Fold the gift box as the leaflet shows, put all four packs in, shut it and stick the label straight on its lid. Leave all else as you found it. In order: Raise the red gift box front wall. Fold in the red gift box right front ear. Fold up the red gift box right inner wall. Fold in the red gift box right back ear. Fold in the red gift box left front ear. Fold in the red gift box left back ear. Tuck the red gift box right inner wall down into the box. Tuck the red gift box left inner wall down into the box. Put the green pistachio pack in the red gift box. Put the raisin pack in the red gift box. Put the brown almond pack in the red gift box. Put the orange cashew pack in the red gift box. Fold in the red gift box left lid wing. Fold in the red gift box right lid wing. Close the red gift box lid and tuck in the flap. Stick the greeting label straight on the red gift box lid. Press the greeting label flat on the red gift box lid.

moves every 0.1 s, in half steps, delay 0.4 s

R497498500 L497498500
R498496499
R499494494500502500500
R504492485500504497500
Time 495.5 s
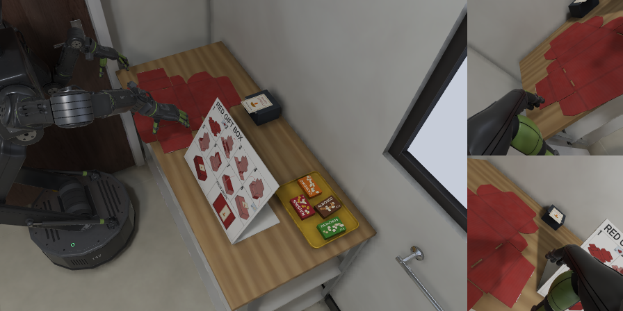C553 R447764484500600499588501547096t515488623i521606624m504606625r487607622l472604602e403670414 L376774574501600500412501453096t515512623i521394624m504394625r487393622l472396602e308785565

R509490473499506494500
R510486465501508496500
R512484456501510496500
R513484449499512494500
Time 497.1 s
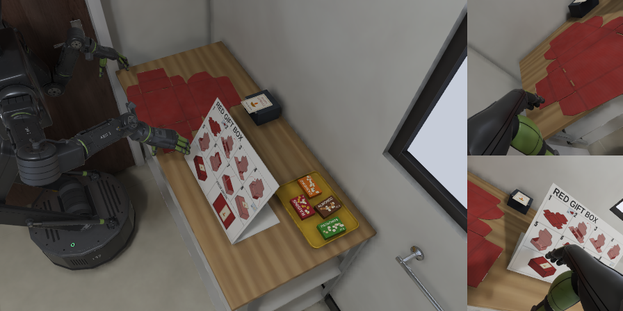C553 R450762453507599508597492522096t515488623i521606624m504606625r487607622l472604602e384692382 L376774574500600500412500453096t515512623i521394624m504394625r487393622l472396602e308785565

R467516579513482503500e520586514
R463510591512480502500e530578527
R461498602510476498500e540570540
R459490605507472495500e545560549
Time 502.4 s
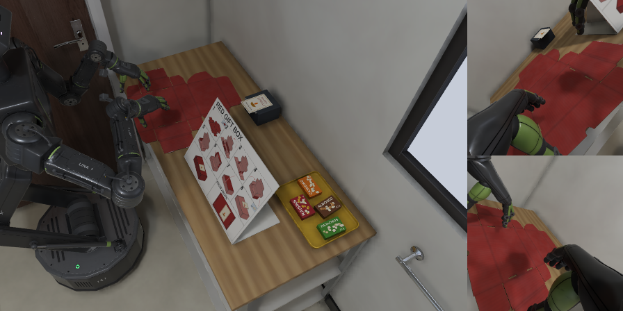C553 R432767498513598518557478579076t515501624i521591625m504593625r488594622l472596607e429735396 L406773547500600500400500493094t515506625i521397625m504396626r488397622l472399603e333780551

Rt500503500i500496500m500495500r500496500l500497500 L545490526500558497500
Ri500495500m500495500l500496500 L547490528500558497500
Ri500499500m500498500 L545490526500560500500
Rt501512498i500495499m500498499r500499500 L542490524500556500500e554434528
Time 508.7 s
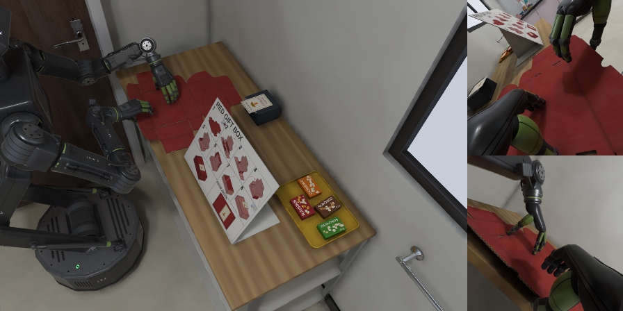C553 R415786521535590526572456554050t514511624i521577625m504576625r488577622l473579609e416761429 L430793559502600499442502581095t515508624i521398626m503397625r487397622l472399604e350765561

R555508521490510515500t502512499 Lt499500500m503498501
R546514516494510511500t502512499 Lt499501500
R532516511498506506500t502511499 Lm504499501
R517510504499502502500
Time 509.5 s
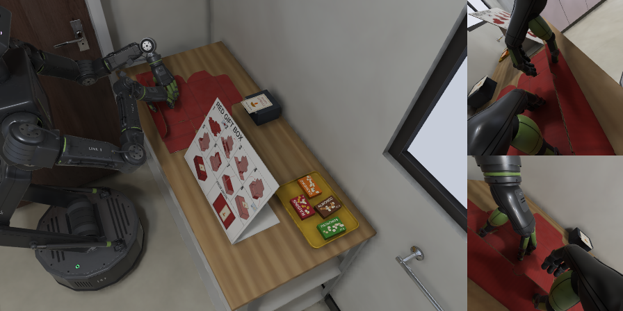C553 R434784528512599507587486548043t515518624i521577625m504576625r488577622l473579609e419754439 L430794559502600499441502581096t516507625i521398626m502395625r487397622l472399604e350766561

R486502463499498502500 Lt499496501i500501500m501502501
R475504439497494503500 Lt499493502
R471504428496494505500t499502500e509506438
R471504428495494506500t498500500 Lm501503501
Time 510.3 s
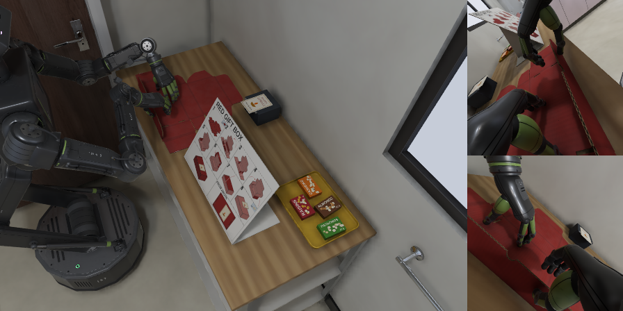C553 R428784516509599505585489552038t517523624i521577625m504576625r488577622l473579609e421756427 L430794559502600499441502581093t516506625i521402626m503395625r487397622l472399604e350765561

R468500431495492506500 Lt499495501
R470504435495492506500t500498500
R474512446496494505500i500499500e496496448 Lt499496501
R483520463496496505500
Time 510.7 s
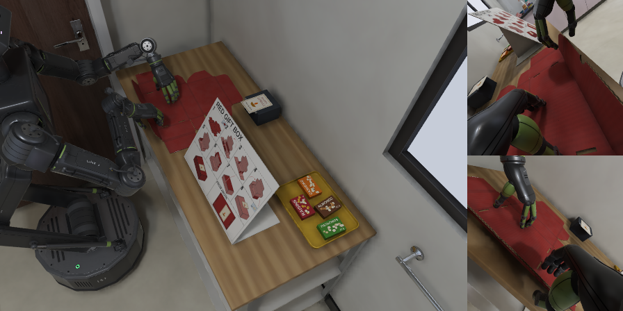C553 R421785501505600503582495557041t515520624i521577625m504576625r488577622l473579609e420757414 L430794559502600499441502581093t516506625i521402627m503395625r487397622l472399604e350765561

R500522487i500497500
R519516508
R536498522500504500500i500501501 Lt500496501
R547486530500508500500m500505502
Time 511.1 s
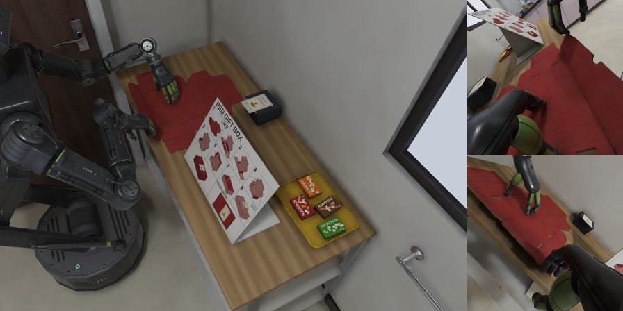C553 R415786488501600500579499561044t515517624i521578625m504576625r488577622l473579609e419757402 L431794559502600499441502581093t516507625i521402627m503396625r487397622l472399604e350765561

R551484539500512500500i500507501m500507502
R545490546499514502500i501510501m500509502
R534498556499514502500i501512501m501509502
R518506563499514504500i502514501m501510502e504500568 Lt501496501m502501501
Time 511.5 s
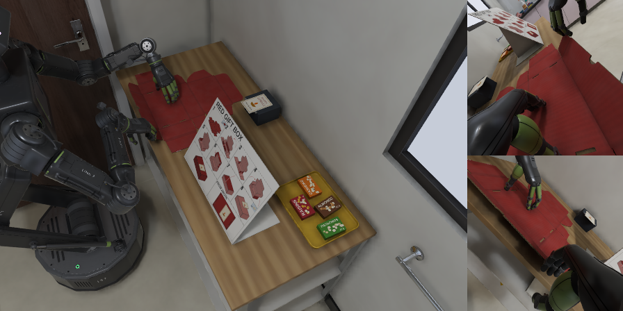C553 R419787489501600500580500560038t515517624i520570625m504571624r488577622l473579609e420756404 L430794559502600499441502581093t515508624i520403627m502396625r487397622l472399604e350765561

R500510567499512504500m502505502
R495500557499510502500i502506500m501499500 Lt500497501
R494496533i502506500m501497499 Li500495499
Rm501497499 Lt500499501
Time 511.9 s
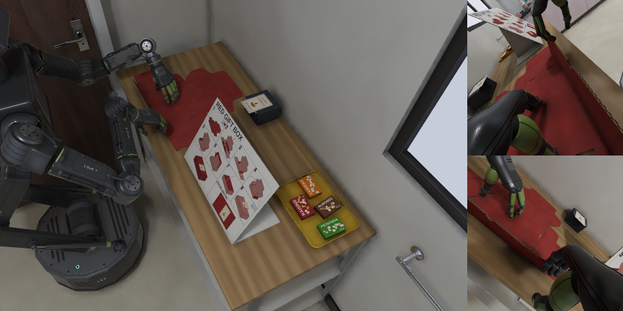C553 R429784498502600501587498550045t515517624i520576626m502580625r488577622l473579609e422756415 L430794559502600499441502581093t514508624i520403627m502397625r487397622l472399604e350766561

Ri503507500m501498499
Ri503507500m501499500
R502498510t500504500i501498500m500495500r500495500l500496500 Lt500499500m502500501
R503498513i501496500
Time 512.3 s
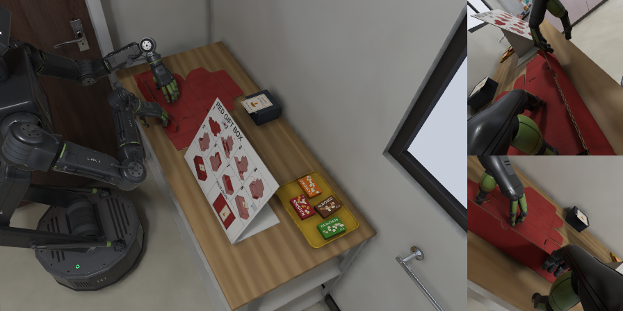C553 R427785506500600500590500544045t515517624i520576625m504578625r488577622l473579609e421756424 L430793559503600498441503581093t515507625i520401626m502397624r487397622l472399604e349766561

R505498517t500504500i500496500m500496500r500495500 Lt501500500
R502498517t500503500i500496500m500496500r500495500l500496500
R501500518t500503501i500497501m501497501r500495500l500496500
R501500518t500503500i500497500m501497501r500494500l500496500
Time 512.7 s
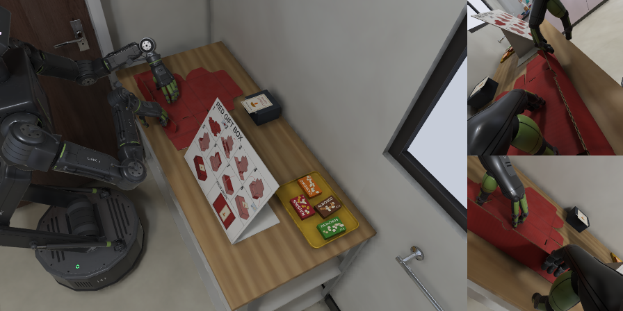C553 R427785507500600500590500544039t515519624i521573625m504573625r488574622l473577610e421756424 L430793559503600498441504581095t515508624i520399626m502397624r487397622l472399604e349766561

R498502519t500504500i500496500m501497501r500494500l500496500 Lt500499500m502500501
R495502519t500505500i500495500m501497501r500494500l500495500
R495502519m501498501r500494500l500495500
R495502519t500504500i500496500m501498502r500494500l500494500
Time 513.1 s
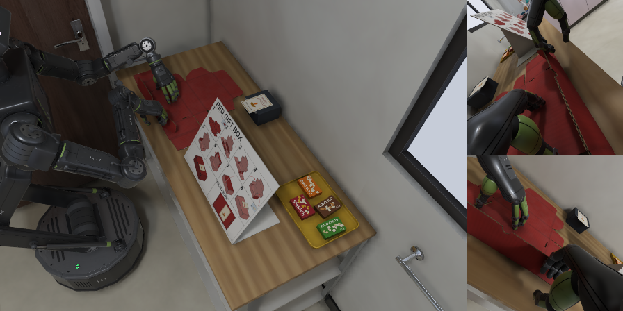C553 R428785509501600500590499543027t515523624i521566625m503563624r488568622l473572609e421756426 L431793559503600498441503581096t515509624i520399626m502398624r487397622l472399604e349766561

R495504519t500505500i500495500m501498502r500494500l500494500
R492504519t499505500i500495500m501498502r500494500l500494500
R489504520t499505500i500495500m501499501r500494500l500494500
R491504518t500505500i500495500r500495500l500494500
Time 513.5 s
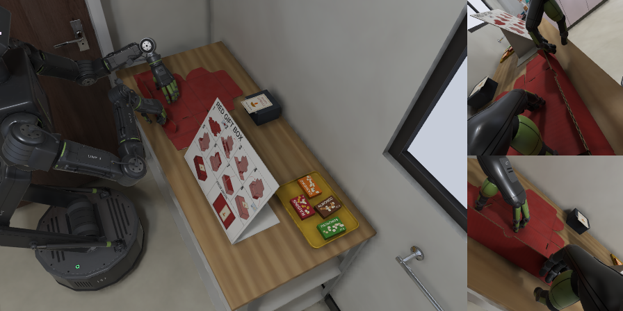C553 R427785510501600500590499543015t516528624i521561625m503554623r488560622l472566610e420756428 L431793559503600498441503581096t514509624i520399626m502398624r487397622l472399604e349766561

R492502517t500505500i500495500l500494500
R491502518t500505500
R491504518t500505500
R489504517t500505500
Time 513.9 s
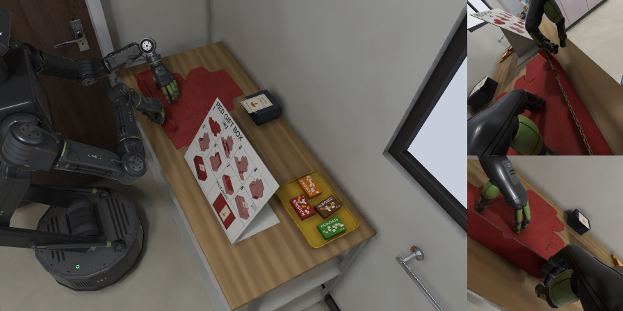C553 R427785512501600500590499543003t515533624i521555626m504548624r488553622l472558610e420756430 L430794559503600499441503581096t514510623i520399626m502400624r487397622l472399604e349766561

R492504514t500503499i500498499m500503502
R490504515t501511496i500494498m500501501
R490504515t501507498i500496499m500502501
Rt500504499i500497499
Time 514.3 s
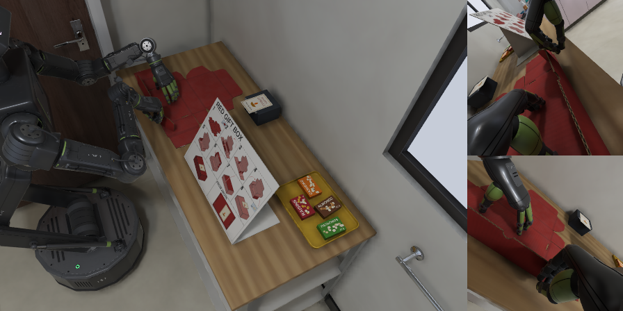C553 R426785514501600500590499543000t515538625i521551626m504547623r488551622l472553610e420756431 L430794559503600499441503581096t513510623i520399626m502401624r487397622l472399604e349766561

hold
Ri500498499
Rt500504499m500504502
Ri500501500
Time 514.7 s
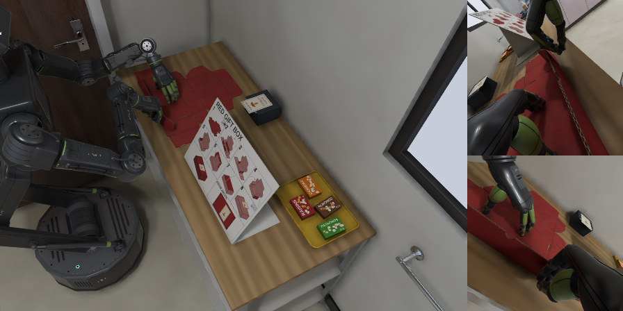C553 R424785515500600500590499544000t515540624i521551626m504546623r488551622l472553610e419757433 L430794559503600499441503581096t513510623i520398626m502400624r487397622l472399604e349765561

hold
Ri500502500
hold
hold
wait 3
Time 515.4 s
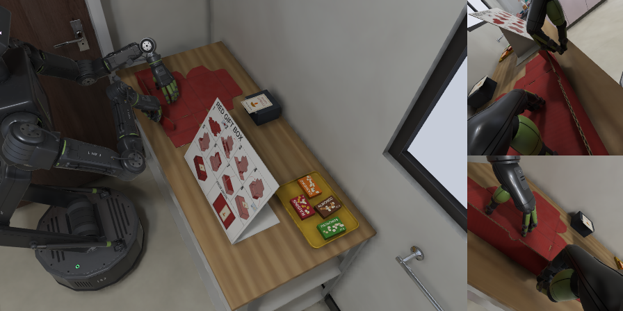C553 R424785515500600500590500545000t515538624i521548625m504546624r488551622l472553610e419757433 L430794559502600499441502581096t513510623i520398625m502400624r487397622l472399604e350765561

Rt500504498
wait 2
R492502501500502500500t500506498i500501500m500504501 L491514492502506507500
R480502499500508500500 L485508490503510505500
R471500497499510502500 L480508489502512504500
R470496496499508502500e493504515 L478508490502512504500
R470496496500508500500e494502513 L476508491501512506500
R471498495500510500500 L479508491501510506500
R471498497500510500500 L481508492502510504500
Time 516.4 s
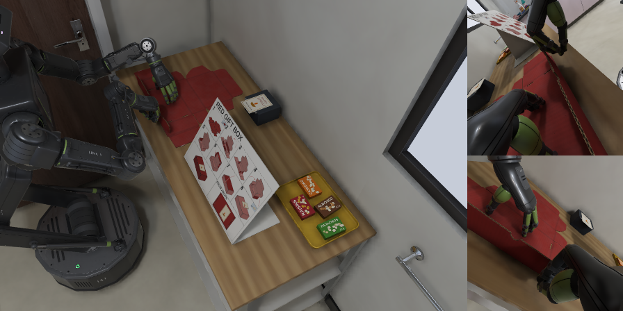C553 R421786516500600500592500540000t514539624i521548625m504549624r488551622l472553610e417758435 L429794559502600499445502584096t513509624i520398625m502397624r487397622l472399604e349766561

R471498497500510500500t501505499 L481508492502512504500
R471500497500510500500 L479512491502512504500
R474500497500508500500 L481516492502510504500
R484498497 L484518495
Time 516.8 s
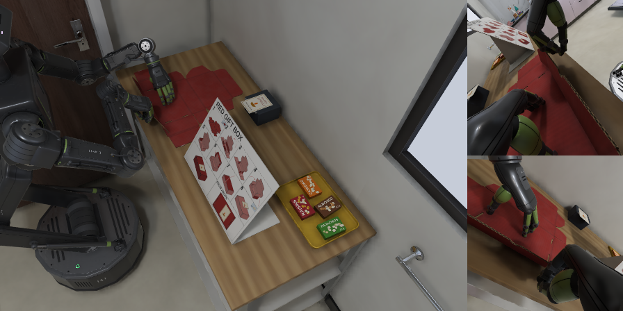C553 R414786515500600500594500534000t514539624i521548625m504549624r488551622l472553610e415759438 L426794557502600499451502587096t513508624i520398625m502396624r487397622l472399604e347766562

R494498498500502500500 L488518496502504504500
Ri501502500
Rt500504498
R501500496500498500500i501505501r500501500
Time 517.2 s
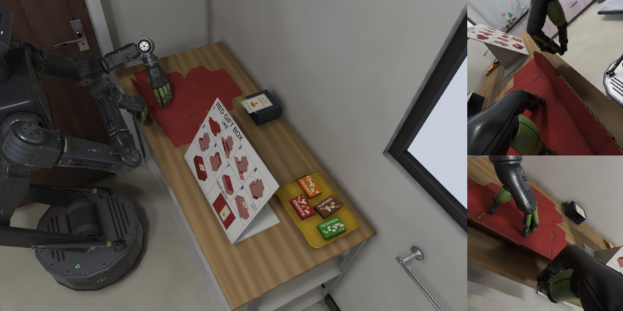C553 R409786515500600500596500528000t514539624i521548625m504549624r488551622l472553610e413761441 L423794556502600499457502590096t511508624i520398625m502395624r487397622l472399604e346767562

R506502487500494500500t500494500i501511502m499509502r499509501l498508502
R512504476500488500500t500477502i502527503m500521503r499524502l497520503
R513504472500486500500t501468501i501535501m500532501r500533500l501531500
R513504472500486500500t500471500i499532499m500530499r501524499l501524498
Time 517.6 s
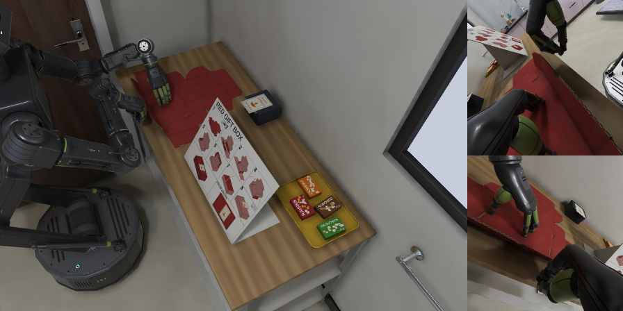C553 R409786515500600500596500528000t514539624i522549625m504550624r488551622l472553610e413761441 L423794556502600499457502590096t511509623i520398625m502396624r487397622l472399604e346767562

R513506472500486500500m500520498r501512498l501515497
R515506471499486502500t500494499i499508497m500511498r500507499l501508498
R515504471499486502500m500507499
R515504471500486500500i500501499e516488451
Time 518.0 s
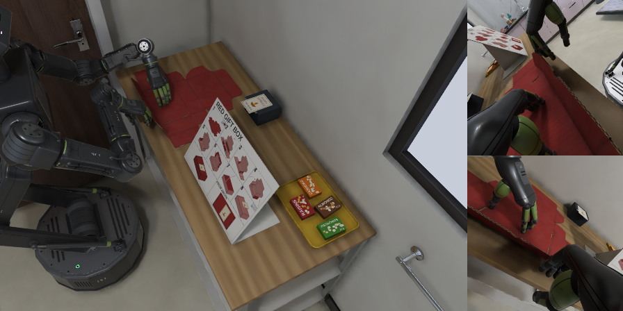C553 R412787509501600500593500537054t515511625i522581628m504579626r487582623l471583611e415761433 L423794556502600499457502590096t511509623i520398625m502396624r487397622l472399604e346767562

R513506472502484501500i499500500
R513506472502484501500
R513506472500486500500i500499500
R514504473500486500500m500499500
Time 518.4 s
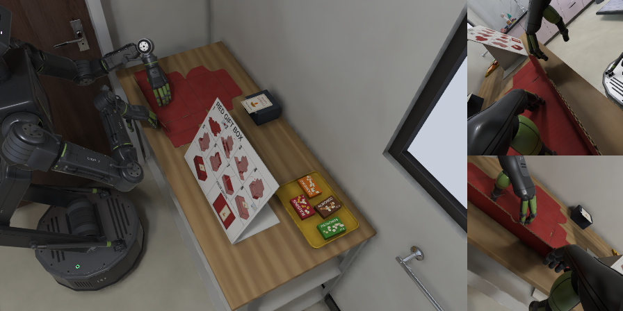C553 R415788503500600499588500547069t514505624i521589625m504591625r487588622l472590609e418760422 L423794556502600499457502590096t511509623i520398625m502396624r487397622l472399604e346767562

R514504473500486500500
R514504473500486500500m500498500
R517504475500488500500
R521504484500490500500m500498500
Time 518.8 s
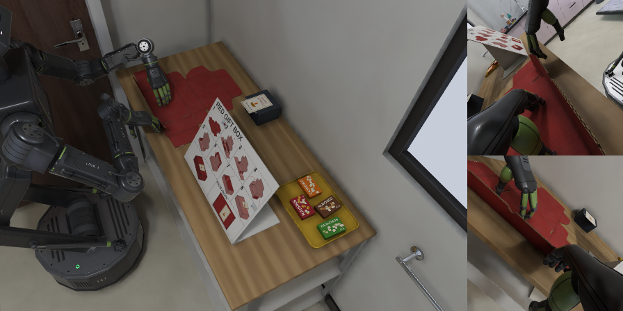C553 R418790497500600500582500557070t514505624i521588625m504592625r487589622l472590609e420758411 L423794556502600499457502590096t511509623i520398625m502396624r487397622l472399604e346767562

R532494502500498500500
R542484521500506500500m500499501
R541480538500510500500
R536480547500512500500e516488554
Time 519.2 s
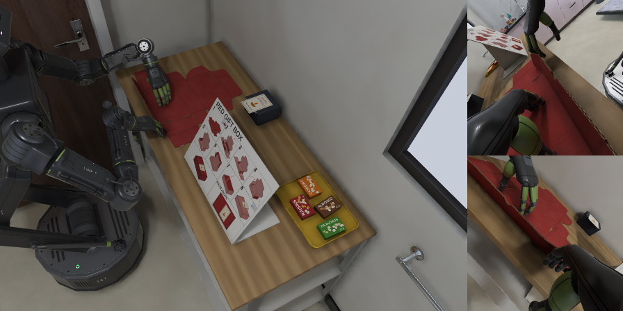C553 R422791492500600500576500565069t514505624i521588625m504589625r487589622l472590609e420755402 L423794556502600499457502590096t511509623i520398625m502396624r487397622l472399604e346767562

R524478553500514500500i500501500
R509480556498516499500
R491484559498514499500
R480488556501512498500i500502500
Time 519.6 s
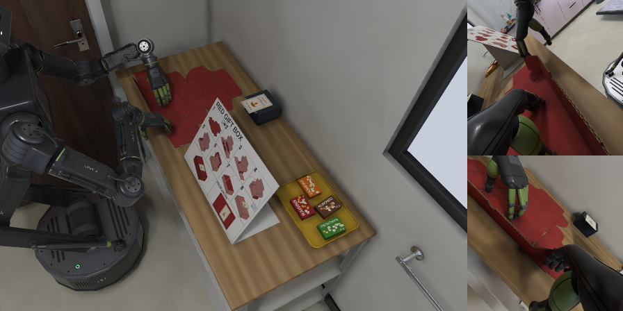C553 R431788499500600500580500560068t514505624i521587625m504588626r487589622l472590609e423753410 L423794556502600499457502590096t511509623i520398625m502396624r487397622l472399604e346767562

R484494533
hold
R498498499500500500500
hold
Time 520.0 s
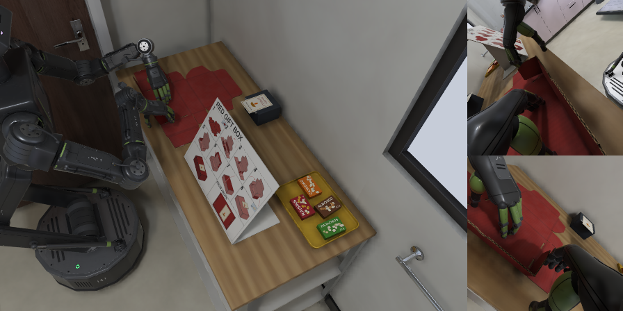C553 R431785511500600500586500551068t514505624i521588625m504588626r487589622l472590609e423753426 L423794556502600499457502590096t511509623i520398625m502396624r487397622l472399604e346767562

hold
R499500502t501502500i501499500m500499500r500499500
R501500506t501506500i500495500m500495500r500496500l500496500
R500502510l500496500
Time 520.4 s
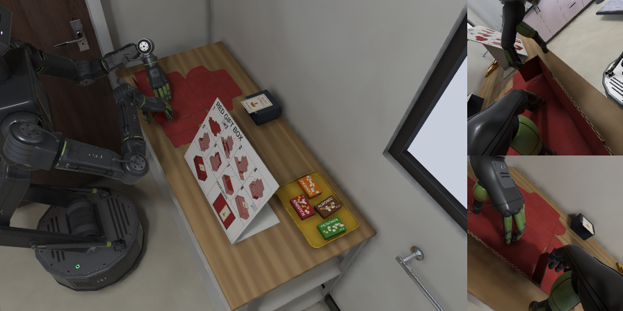C553 R430784512500600500587500550069t514505624i521589625m504588626r487589622l472590609e423753427 L423794556502600499457502590096t511509623i520398625m502396624r487397622l472399604e346767562

R498500512t500505500i500495500m500495500r500495500l500497500
R498500512t500505500i500495500m500495499r500495500l500501499
R500500510i501495500m500495499r500495500l499503498
R498500509t500504500i501495500m500495500r500495500l499508498
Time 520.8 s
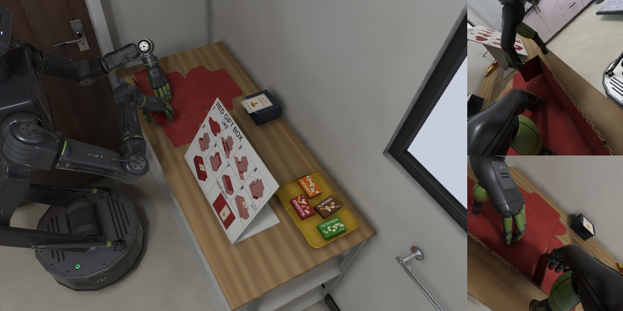C553 R430785514500600500587500550060t515509624i521585625m504585626r487586622l473584611e422753428 L423794556502600499457502590096t511509623i520398625m502396624r487397622l472399604e346767562

R497500510t500504500i500495500m500495500r500495500
R495500509t500504500i500495500m500496500r500495500
R495498509t500504500i500495500m500495500r500495500
R497498507t500499500i500495500m500495500r500494500
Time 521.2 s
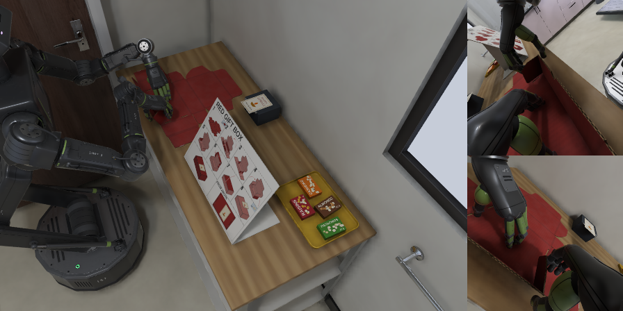C553 R430785516500600500587500550049t515514624i521579625m504579625r487580622l473584611e422753430 L423794556502600499457502590096t511509623i520398625m502396624r487397622l472399604e346767562

R497498507i500495500m500495500r500494500
R494500508i500501500m500495500r500494500
R494500508i500502500m500495500r500494500
R495500506m500495500r500494500
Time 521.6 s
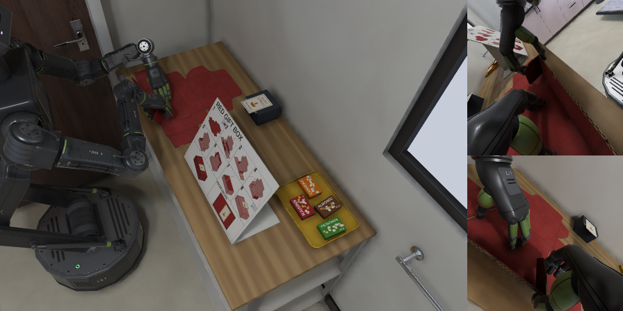C553 R429785518500600500587500550041t515516624i521573625m504573625r487573622l472590609e422753432 L423794556502600499457502590096t511509623i520398625m502396624r487397622l472399604e346767562

R495500506m500495500r500494500
R493500505m500495500r500494500
R495500503m500495500r500494500
R495500503m500495500r500494500
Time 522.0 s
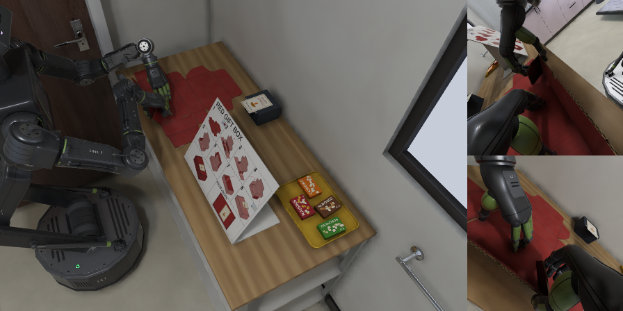C553 R429785520500600500587500550040t515515624i520574625m504566625r487565622l472590609e421753434 L423794556502600499457502590096t511509623i520398625m502396624r487397622l472399604e346767562

R493500505m500495500r500494500
R493500502m500495500r500494499
Rm500495500r500495499
Rt500507499i500497499m500499499r500506500
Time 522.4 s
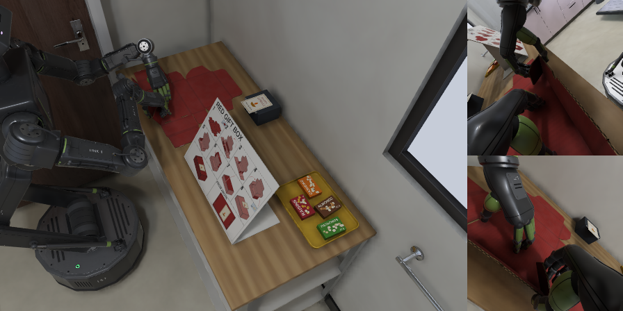C553 R428786521500600500587500550037t515515624i520574625m504560625r487558622l472590609e421754435 L423794556502600499457502590096t511509623i520398625m502396624r487397622l472399604e346767562

Rt501514498i500493499m500498498
Rt501515498
Ri500494499m500495498r500501500
Rt500508499i500494499m500493498
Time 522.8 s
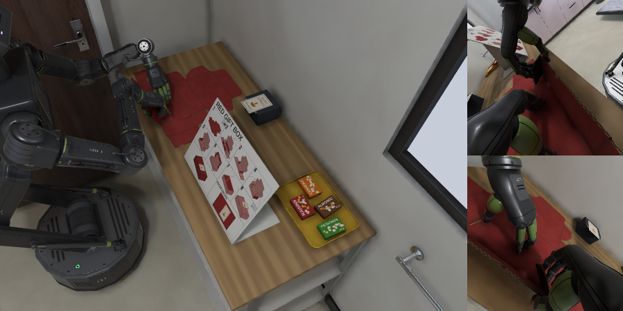C553 R427786521500600500587500550034t515515624i521573625m504556626r487553621l472590609e420754436 L423794556502600499457502590096t511509623i520398625m502396624r487397622l472399604e346767562

Rt500504500i500497500m500495499r500498500
Rt500505500i500497500m501494499r500497500
Rt500506499i500498500m501495499r500496500
Rt500507499i500497500m500495499
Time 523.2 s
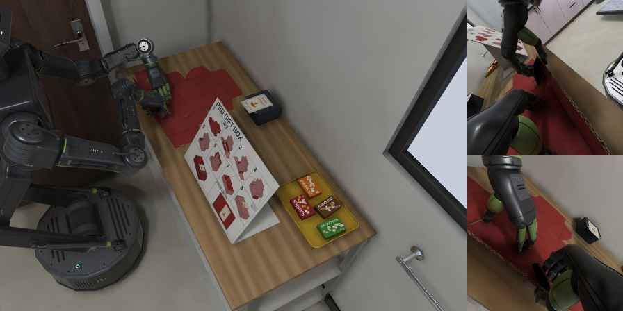C553 R427786521500600500587500550018t515526623i521565624m504554624r488559622l472590609e420754436 L423794556502600499457502590096t511509623i520398625m502396624r487397622l472399604e346767562

Rt500508499i500497500m500495499r500497500
Rr500497500
Rt501508498i500497499m500495498r500497500
Rt501508498i500497499m500494498r500497500
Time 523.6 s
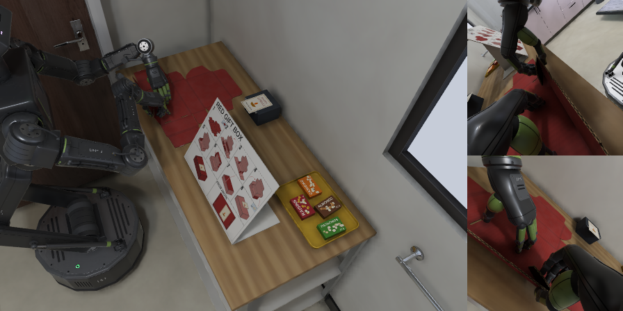C553 R427786521500600500587500550013t515528623i520562624m504551624r488556622l472590609e420754436 L423794556502600499457502590096t511509623i520398625m502396624r487397622l472399604e346767562

hold
L491516498
Rm501495498r500499500 L491508498
Rt500508498i500499500 L491494498
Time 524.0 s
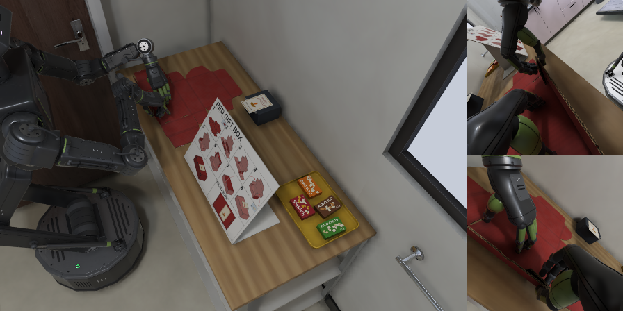C553 R427786521500600500587500550007t515531623i520558623m504549625r488552622l472590609e420754436 L423794556502600499457502590096t511509623i520398625m502396624r487397622l472399604e346767562

R488498498500504500500t501510498i500498500m501495498e501496506 L496490502502498504500
R477498497500508500500t501513497i500497500m500494497 L501492508502494501500
R467500496500510500500t501514496i500497499m500493496 L503496513502494501500t501501500
R465500495500512500500t500507498i500501500m501493496 L503498513502494501500
R467498494500512500500t501509497i500501500m502492496 L504498511500492500500
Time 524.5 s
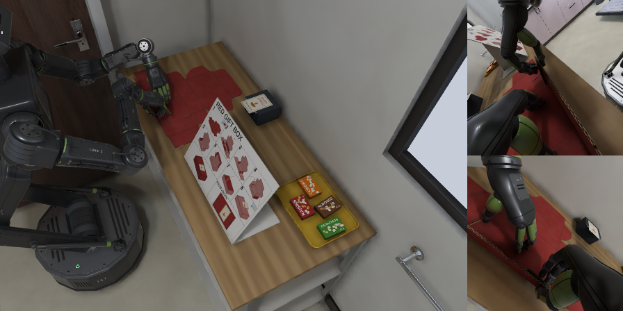C553 R427786521500600500587500550007t515531623i520557623m504548625r488551622l472590609e421753436 L422793556501600499457501590096t514508624i520398625m503397625r487397622l472399604e346766562

R467498494500512500500t501511497i500499500m502491496 L504498511500492500500
R468500495500512500500t500506498i500501500m500493496 L504498511500492500500
R468500495500512500500 L504498511500492500500
R475500496502510501500t499507498 L502504507500494500500
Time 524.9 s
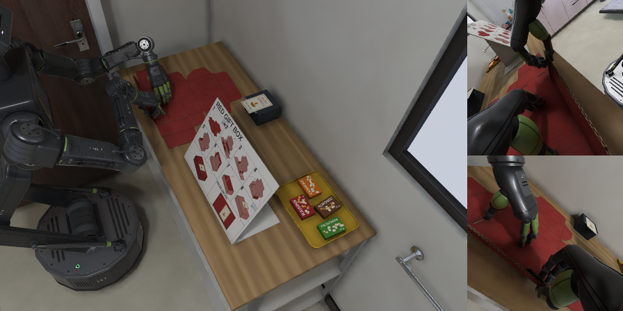C553 R420786521500600500590500543005t515532624i520555623m504549626r488550622l472590609e418755439 L423793559500600500453500588096t515509624i521398625m504398625r487397622l472399604e347766563

R490498497t500509497i500500501 L500508500
Rt500508498 L500514497
Rt501511497i500498500m501492496 L501520496
Rt501513496i500497499m501491496 L498522496t500499500m499500501
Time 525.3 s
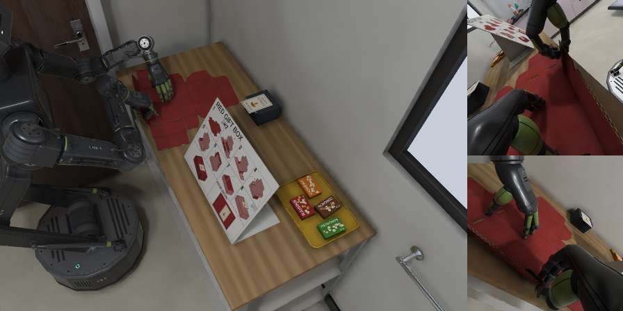C553 R413786520500600500594500535006t515531624i520556623m504548625r488550622l472590609e415758443 L424793562500600499448500585096t515509624i521398625m504397625r487397622l472399604e347765564

Rt501516495i500496498m502490495 Lm498500502
Rt501518494i500496498m502489494l501499500 Li501499500
Rt501521492i500495498m502487493 Lt500497501
Rm499486492 Lm497499502
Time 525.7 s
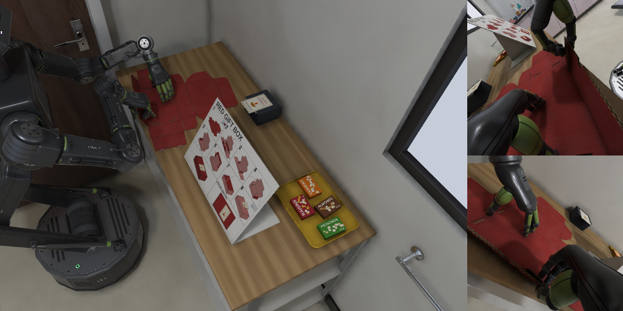C553 R413786520500600500594499534005t515532623i520555624m503549626r488550622l472590609e415758443 L425794562502600498447502585096t515510624i521398626m505398624r487397622l472399604e347765563

Ri500498499m497485491l500498500 Lt500496501
Lt499495501m497498502
R500498500t500511496i500498499m501492495l500499500 Lm497498502
R502496501t500501500i500499500m500499500l500502500
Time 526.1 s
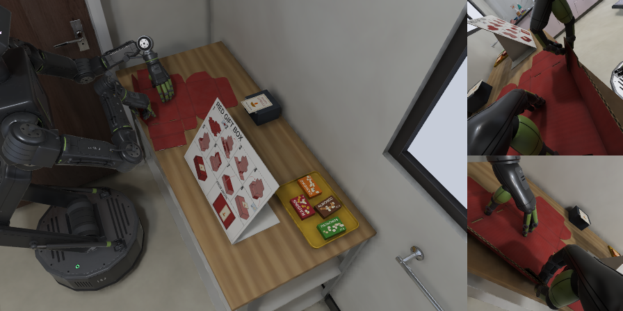C553 R413786520501600500594499533003t517533623i521552622m507551627r488550622l473589609e415758443 L425794562502600498447503585096t515511623i521398625m505399624r487397622l472399604e346765563

R502492501t500498500i500502500m500502500r500502500 Lt500495501m497498502
R504490501t500496500i500504500m500504500r500505500l500505499
R507480498t500491500i500511501m501516501r500514500l500508497 Lm496498502
R512464494t500478500i500520502m500528499r499524501l499513494e517476504 Lt500495501
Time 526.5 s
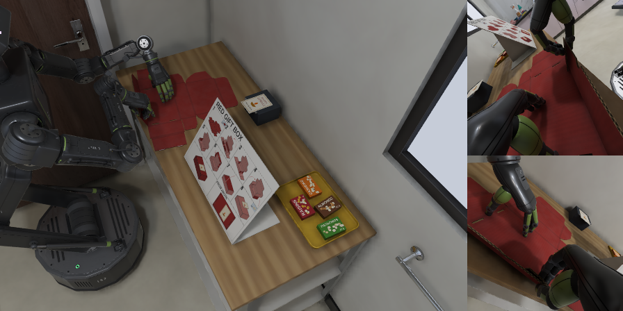C553 R413786520501600500594499533004t516532623i521553622m505551626r488550622l472588609e415758443 L425794562502600498448503585096t515510623i522398625m505398625r487397622l472399604e346765564

R520452488500494500500t499477500i500528502m500522499l500509496e536454493
R532452482498482499500i500519501m499513498r500511500l500503499e551438472
R544458477500468497500t499500500i500506501r501504499l501498501e554438446
R554460471503456497500t500508501i500497501r501504499l500496502e547450422
